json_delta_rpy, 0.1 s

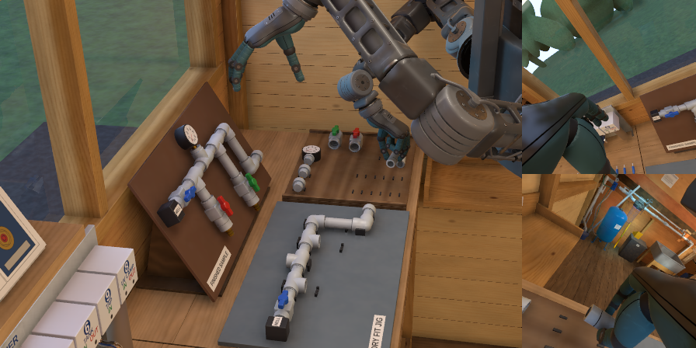R 198 -348 107, 1 0 -100, -87 49 -1, 9, tips 15 30 124, 16 64 125, 7 43 65, -10 41 57. L 565 143 553, 0 0 -100, -100 0 0, 96, tips 15 12 123, 21 -106 124, 4 -106 125, -13 -107 122. Base. Camera 686 1536 1107, -6 -88 -47, -99 10 -5

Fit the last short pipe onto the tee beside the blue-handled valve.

{"right": {"position": {"x": 11.8, "y": 20.3, "z": 0.3}, "rotation": {"roll": -0.1, "pitch": 0.2, "yaw": -3.4}, "grip": 0.00}}
